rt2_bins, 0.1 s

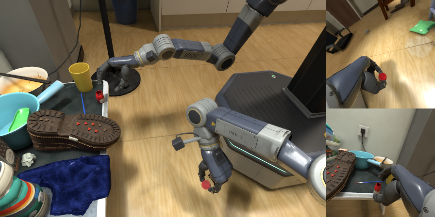R 681 -99 348, 51 30 -81, 85 -34 41, 45, tips 15 17 124, 24 77 125, 6 77 125, -10 40 66, -22 39 60. L 406 250 207, 10 1 -100, 43 -90 3, 10, tips 15 -30 124, 16 -65 125, 6 -45 63, -10 -43 56, -22 -42 51. Camera 603 472 794, -15 -68 -71, -98 18 3

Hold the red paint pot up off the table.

0 126 125 128 138 126 118 134 128 128 128 128 128 128 128 128 128 128 128 128 128 128 128 133 122 135 129 120 116 255 128 128 128 128 128 128 128 128 128 128 128 128 128 128 128
